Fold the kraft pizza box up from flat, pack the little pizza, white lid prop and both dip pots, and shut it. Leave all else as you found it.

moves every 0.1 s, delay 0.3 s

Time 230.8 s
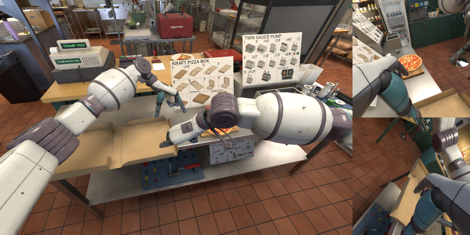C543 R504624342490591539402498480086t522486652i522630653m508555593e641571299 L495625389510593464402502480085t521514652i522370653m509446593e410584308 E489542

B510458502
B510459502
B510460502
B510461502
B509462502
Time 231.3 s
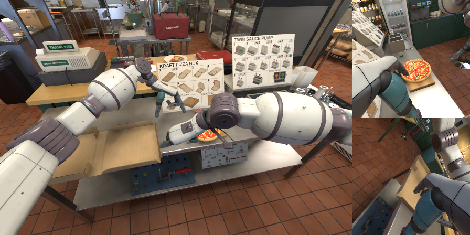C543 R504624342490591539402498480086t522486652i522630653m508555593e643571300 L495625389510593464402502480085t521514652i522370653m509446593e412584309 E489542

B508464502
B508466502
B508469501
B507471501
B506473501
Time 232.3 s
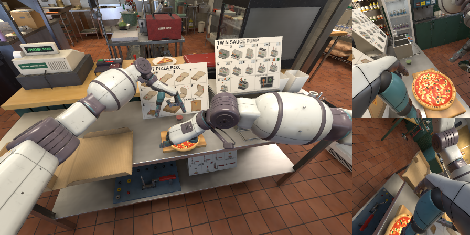C543 R504624342490591539402498480086t522486652i522630653m508555593e642571299 L495625389510593464402502480085t521514652i522370653m509446593e411584309 E489542

B502490501
B501493501
hold
hold
hold
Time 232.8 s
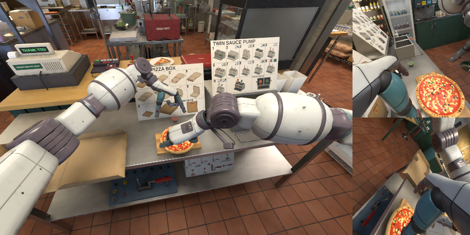C543 R504624342490591539402498480086t522486652i522630653m508555593e643571300 L495625389510593464402502480085t521514652i522370653m509446593e412584309 E489542

hold
hold
hold
hold
hold
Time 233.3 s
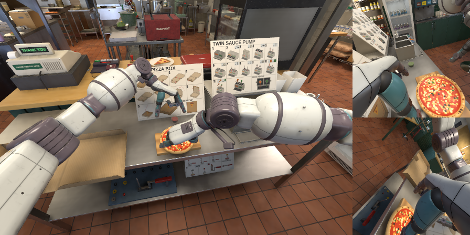C543 R504624342490591539402498480086t522486652i522630653m508555593e644571300 L495625389510593464402502480085t521514652i522370653m509446593e412584309 E489542

hold
hold
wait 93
R502514501t500501500i500492502 L502514499t501499500i500501500
R503528501t500505501i500489502 L505528499t500496501i499504501
R505539503t500508501 L507540497t500493502i499507502
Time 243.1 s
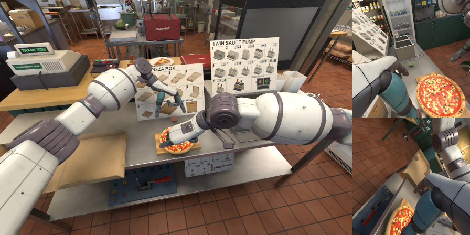C543 R504624342490591539402498480086t522486652i522630653m508555593e643571300 L495625389510593464402502480085t521514652i522370653m509446593e412584309 E489542

R505537505t500509501 L507538498t500491501i500509501
R504534505t500506501i500497500m500500499 L506534496t500496501i500506501m500500499
R502529504500501500500i500501500m500499500 L505529494500501500500t500497501i500503501m500500497e504511496
R500523505 L502522494t500500499i500501500m500499500
R499519505m500500501 L501519495t500500499m500500501
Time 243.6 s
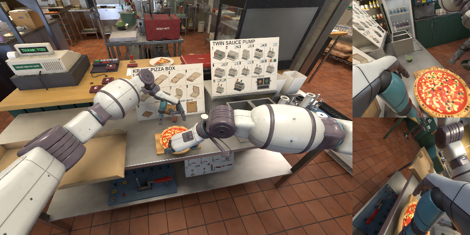C543 R506639343490591539402498480071t522495653i522618655m508555593e643576298 L498639388510593463402502480072t521505654i521380655m509446593e415590307 E489542

R499515505 L501516495t500499500i500503500m500500499
R500512505 L501513496t500501500i500499500m500500501
R500507503 Lt500498500
R500503500 L500503499
hold
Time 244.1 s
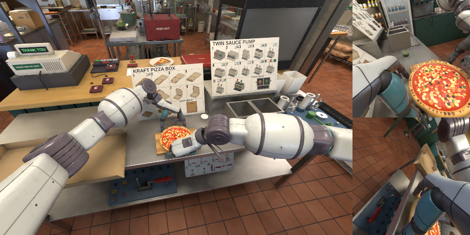C543 R506649346490591539402498481070t522496654i522620655m508554593e642581297 L499650385509593463402502481070t522505654i521383655m509445592e416595305 E489542

Ri500498500
Rt500504500i500494500 Lt500497500i500504500
Rt500507500i500492500 Lt500493500i500507500
Rt500510500i500490500 Lt500490500i500510500
Rt500510500i500490500 Lt499488500i500510500
Rt500510500i499489500 Lt499488500i500510500
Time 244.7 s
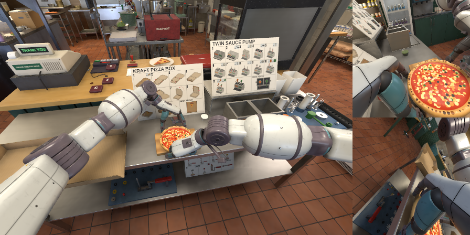C543 R506650346490591539402498481069t522497654i522618655m508554593e642581298 L499651385509593464402502481069t522503653i521381655m509445593e416596305 E489542

Rt500510500i499490500 Lt499488500i500510500
Rt501510500i500495500 Lt499500500i500499500
Rt501499500 Lt499500500i500499500m500500498
Rt501502500i501496500m500500497 Lt500501500m500501496
Ri500495500m500499496 Lt500497500i501504500
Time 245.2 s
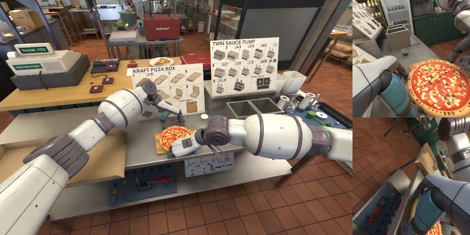C543 R506650346491591539402498481047t521510653i521601655m508554593e642581298 L499651385509593464402502481047t522489653i521397655m509445593e416596305 E489542

Lm500500496
Rt501504500i500496500m500500496 Lm500500497
R500499501 L500499500t500496500i500503500m500500497
R500496501t501505500m500501497 L501497500m500500498
R500493501 L501494500i500503500
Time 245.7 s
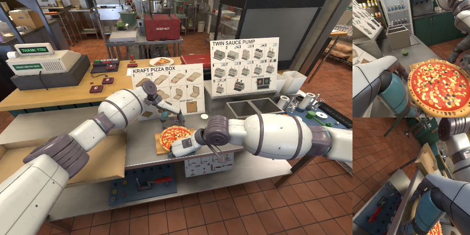C543 R506650346491591539402498481043t521512653i522596655m508554590e642581298 L499651385509593464402502481046t522488653i522398655m509446589e416596305 E489542

R500491500t500504500e502493501 L500491499t500497500i500504500
R500488500 L500488499
R500485500t499504500 L500485499t501496500
R500482500t499502500i500500499 L500482499t501496500i501504500
R500481500m500500501 L500480500
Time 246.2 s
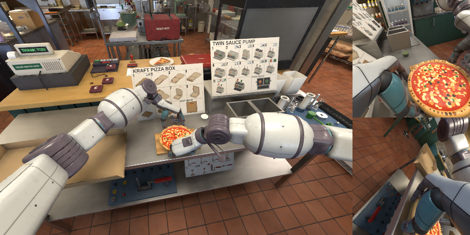C543 R506648346490591539402498481039t522515653i522595655m508555586e642580298 L499649385509593464402502481043t521486653i521399655m509446586e416595305 E489542

R500480501 L500480500t501496500
R499482501i499500500m500500502 L500482500t501496500i501504500e495491503
R499489500 L500489499
hold
Lt501496500i500504499
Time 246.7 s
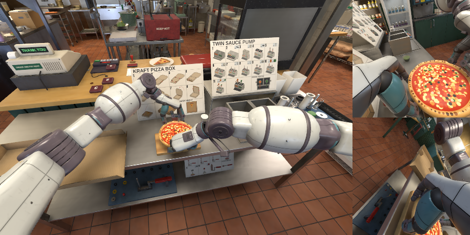C543 R506639346490591539402498481037t522517654i522595654m508555587e643576298 L499640385509593464402502481039t520484653i521402655m509446586e414592306 E489542

L500500500
L500500500t501497500i500502500
Rt499500499m500500501 Li501500500m500500501
Ri500501500 Lm500500502 B500501500
Rm500500502 Lt501499500m500500503 B500504500
Rt499499500 Lm500500503 B500506500
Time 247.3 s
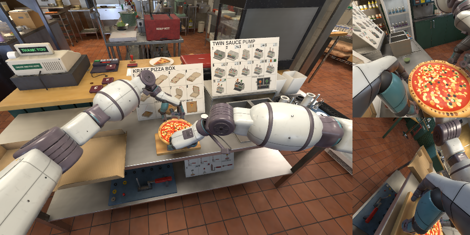C543 R506637346490591539402498481037t522517654i521596654m508555588e643575298 L499637385509593464402502481035t520481653i521405654m509446586e413591306 E489542

Rt499500500 Li499500500 B500509500
Rt499502500i500498500 B500511500
Ri500497500m500500498 Lt502500500m500500501 B500513500
Rm500500497 B500514500
Ri500499500 Lm500500501 B499516500
